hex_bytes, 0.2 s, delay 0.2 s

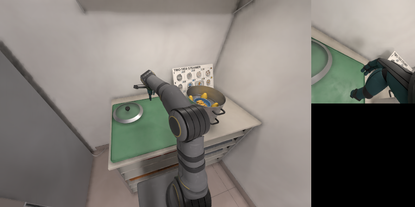R -28 424 577, 1 100 0, 18 0 98, 52, tips 12 7 105, 18 71 106, 3 72 105. Base. Camera 618, 0 65 76, 100 0 0

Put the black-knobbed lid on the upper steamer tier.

A4380B8B27EC8037B158E800800800800800800800800800800800800
